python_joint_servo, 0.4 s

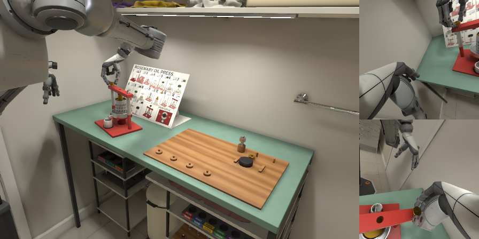R joints 72 16 -60 69 100 -74 -59, 631 109 1067, 0 -1 -100, -46 89 -1, 18, tips 16 34 134, 26 70 135, 7 66 134, -11 44 69. L joints -6 13 -36 144 -31 -115 55, 371 239 1031, 0 0 -100, -82 -57 0, 104, tips 9 10 133, 25 -112 135, 6 -113 135, -11 -113 131. Torso joints 903. Base. Camera -315 -719 1370, 84 38 -38, 43 -90 3
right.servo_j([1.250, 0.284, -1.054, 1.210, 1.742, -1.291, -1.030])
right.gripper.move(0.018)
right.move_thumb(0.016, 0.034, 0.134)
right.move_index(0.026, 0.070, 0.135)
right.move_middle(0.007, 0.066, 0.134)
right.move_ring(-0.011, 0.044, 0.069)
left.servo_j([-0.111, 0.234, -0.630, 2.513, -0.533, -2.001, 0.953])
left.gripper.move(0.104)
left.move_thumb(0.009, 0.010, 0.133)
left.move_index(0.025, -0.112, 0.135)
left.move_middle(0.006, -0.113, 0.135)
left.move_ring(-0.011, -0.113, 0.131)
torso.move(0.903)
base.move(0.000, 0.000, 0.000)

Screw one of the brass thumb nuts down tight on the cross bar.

right.servo_j([1.127, 0.433, -1.172, 1.651, 1.079, -0.986, 0.202])
right.gripper.move(0.002)
right.move_thumb(0.017, 0.047, 0.130)
right.move_index(0.025, 0.061, 0.133)
right.move_middle(0.007, 0.061, 0.132)
right.move_ring(-0.011, 0.044, 0.065)
left.servo_j([-0.111, 0.235, -0.628, 2.514, -0.532, -2.000, 0.952])
base.move(0.000, 0.000, 0.001)
